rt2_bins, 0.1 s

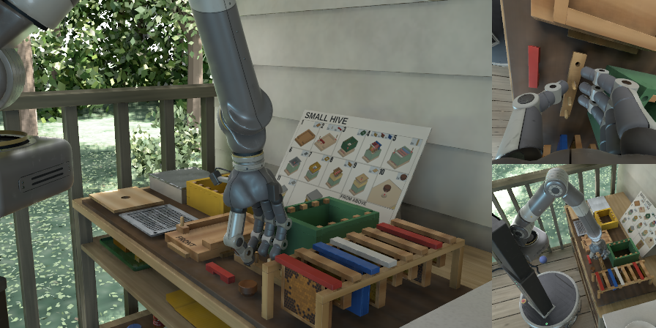R 358 -346 52, 11 -5 -99, 89 -43 13, 19, tips 0 -23 176, 30 20 178, 0 20 178, -30 20 178. Base. Camera -542 -611 445, 93 30 -23, 30 -95 0

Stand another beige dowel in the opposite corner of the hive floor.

0 128 128 128 128 128 128 234 128 132 128 128 125 128 128 124 128 128 124 128 128 128 128
